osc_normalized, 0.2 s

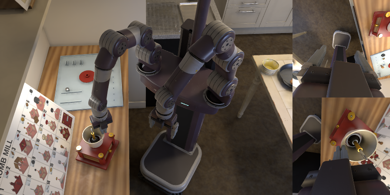R 421 -232 183, 2 -1 -100, 84 -54 3, 5. L 346 56 336, 0 0 -100, 0 -100 0, 94. Base. Camera 883 302 1292, -53 -33 -78, -53 85 0

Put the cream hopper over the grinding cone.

[-0.001, -0.001, -0.020, 0.000, 0.000, 0.000, 1.00, 0.000, 0.000, 0.000, 0.000, 0.000, 0.000, -1.00, 0.000, 0.000, 0.000]
